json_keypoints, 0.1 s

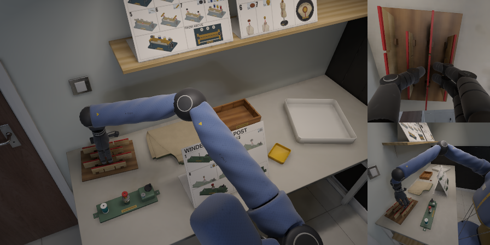R 858 222 60, -1 0 -100, -99 12 1, 16, tips 0 -20 177, 15 18 178, -15 18 178. Base. Camera -87 212 1184, 64 -28 -71, -40 -92 0
{"arm": {"points": [858.7, 222.0, 180.4, 875.4, 219.8, 60.2, 840.1, 223.9, 60.5], "thumb": [0.0, -19.7, 176.7], "index": [15.2, 18.4, 177.7], "middle": [-15.2, 18.4, 177.7]}, "base": [0.0, 0.0, 0.000]}

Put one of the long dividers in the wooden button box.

{"arm": {"points": [858.5, 222.1, 176.3, 875.6, 220.0, 56.1, 839.9, 224.2, 56.4], "thumb": [0.0, -20.3, 176.0], "index": [15.2, 18.8, 177.8], "middle": [-15.2, 18.8, 177.8]}}
